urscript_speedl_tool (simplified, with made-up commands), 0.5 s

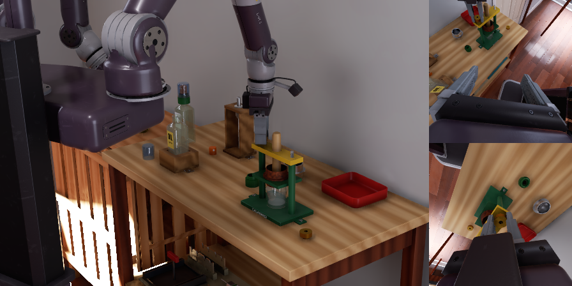R 100 632 1687, 0 100 2, 19 -2 98, 27. L -205 527 1673, 64 73 -23, -40 7 -91, 94. Base. Camera 813, -1 36 93, 100 3 0

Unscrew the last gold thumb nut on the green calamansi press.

right: speedl(in_tool([0.000, 0.000, 0.000, -0.01, 0.00, -1.48]), a=5)
right: rq_move(255)
left: speedl(in_tool([0.000, 0.000, 0.000, 0.00, 0.00, 0.00]), a=5)
left: rq_move(0)
set_base([0.000, 0.000, 0.000])
